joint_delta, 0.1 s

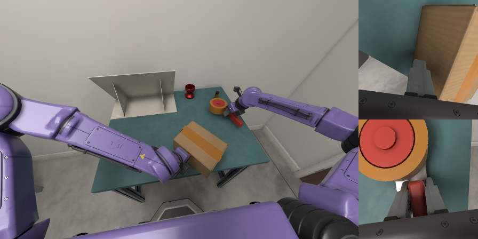R joints 115 68 52 98 -73 -61 -147, 581 -378 35, 39 8 -92, 21 -98 0, 26. L joints 122 16 66 136 -97 -56 6, 313 -62 68, 32 -38 -87, 54 -68 50, 0. Torso joints 640. Base. Head -8 50. Camera 127 -11 572, 64 -9 -77, -14 -99 0

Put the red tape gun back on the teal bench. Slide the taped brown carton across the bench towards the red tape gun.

R485496493495489524494474 L499500499499499501499500 B500500500
